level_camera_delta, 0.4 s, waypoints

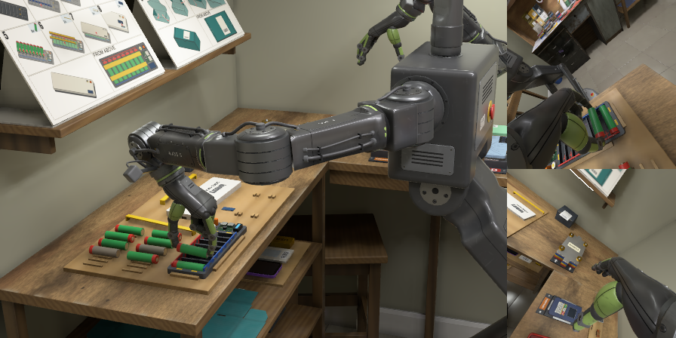R 330 454 2021, 0 100 0, -90 0 43, 96, tips 15 -12 123, 21 106 124, 4 106 125, -13 107 122, -28 104 102. L -139 663 1364, -8 100 3, -93 -8 35, 41, tips 15 -9 124, 15 -84 125, 7 -45 63, -10 -43 56, -22 -42 51. Base. Camera 721, -1 35 94, 100 3 0

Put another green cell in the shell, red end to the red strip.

R500500500 L501509500500499501485t501486499i501513499m500501501r500500500l500500500 B500500500
